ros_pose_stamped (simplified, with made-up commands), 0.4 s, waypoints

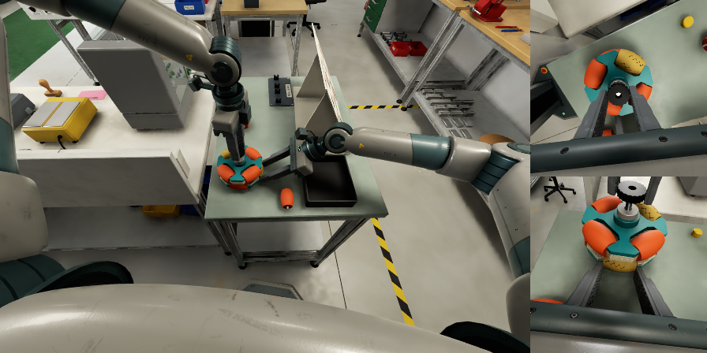R 521 71 24, -8 76 -64, 100 10 0, 55. L 514 149 122, 0 0 -100, 100 -9 0, 39. Base. Head 8 56. Camera 127 10 589, 55 8 -83, 15 -99 0
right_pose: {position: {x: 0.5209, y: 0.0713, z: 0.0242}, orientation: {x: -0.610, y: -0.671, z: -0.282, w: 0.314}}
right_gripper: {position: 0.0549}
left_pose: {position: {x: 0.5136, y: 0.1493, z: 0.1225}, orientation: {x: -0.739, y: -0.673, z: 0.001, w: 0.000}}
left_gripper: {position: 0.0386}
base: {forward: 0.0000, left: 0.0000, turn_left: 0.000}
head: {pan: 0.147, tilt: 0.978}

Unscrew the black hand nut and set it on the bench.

right_pose: {position: {x: 0.5151, y: 0.0632, z: 0.0304}, orientation: {x: -0.617, y: -0.667, z: -0.282, w: 0.309}}
right_gripper: {position: 0.0689}
left_pose: {position: {x: 0.5366, y: 0.1527, z: 0.1409}, orientation: {x: -0.778, y: -0.628, z: 0.002, w: 0.001}}
left_gripper: {position: 0.0256}
base: {forward: 0.0000, left: 0.0001, turn_left: 0.000}
